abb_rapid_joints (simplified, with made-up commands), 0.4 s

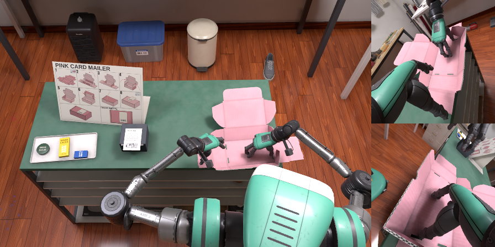R joints 67 32 -68 85 92 -70 -51, 493 -29 859, -1 -3 -100, -8 100 -3, 86, tips 15 -5 124, 23 95 127, 6 98 125, -10 40 66, -22 39 60. L joints 42 78 -38 130 81 -54 2, 424 189 960, 6 -6 -100, -70 71 -8, 96, tips 15 12 123, 24 -106 124, 6 -106 125, -10 -40 66, -21 -40 59. Torso joints 252. Base. Camera -267 216 2237, 55 6 -83, 8 -100 -2
T_ROB_R: MoveAbsJ [67.2,31.7,-67.8,85.1,91.7,-69.7,-50.5], v10, fine, tool0;
T_ROB_R: g_MoveTo 86.4;
T_ROB_R: Set_thumb [14.9,-5.0,124.3];
T_ROB_R: Set_index [23.1,95.1,127.3];
T_ROB_R: Set_middle [6.3,97.7,124.8];
T_ROB_R: Set_ring [-9.8,40.5,66.3];
T_ROB_R: Set_little [-21.5,38.7,59.7];
T_ROB_L: MoveAbsJ [42.4,78.2,-37.7,130.1,80.7,-53.5,1.6], v10, fine, tool0;
T_ROB_L: g_MoveTo 96.0;
T_ROB_L: Set_thumb [15.3,12.2,123.0];
T_ROB_L: Set_index [23.9,-106.1,124.2];
T_ROB_L: Set_middle [6.0,-106.0,125.4];
T_ROB_L: Set_ring [-9.6,-39.9,66.0];
T_ROB_L: Set_little [-21.5,-39.6,59.2];
Set_torso [251.7];
Set_base [0.0,0.0,0.0];

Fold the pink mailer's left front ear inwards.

T_ROB_R: MoveAbsJ [67.1,31.1,-69.7,83.1,92.0,-68.2,-52.0], v30, fine, tool0;
T_ROB_R: g_MoveTo 88.1;
T_ROB_R: Set_thumb [14.9,-5.3,124.4];
T_ROB_R: Set_index [24.3,97.8,124.4];
T_ROB_R: Set_middle [6.5,99.3,125.3];
T_ROB_R: Set_ring [-9.8,39.5,66.3];
T_ROB_R: Set_little [-20.5,38.7,59.7];
T_ROB_L: MoveAbsJ [42.7,77.3,-38.0,129.3,80.8,-54.2,1.0], v10, fine, tool0;
T_ROB_L: Set_thumb [15.3,12.3,123.2];
T_ROB_L: Set_index [23.8,-106.1,124.3];
T_ROB_L: Set_middle [6.0,-106.2,125.3];
T_ROB_L: Set_ring [-10.5,-40.1,65.8];
T_ROB_L: Set_little [-21.1,-39.6,58.4];
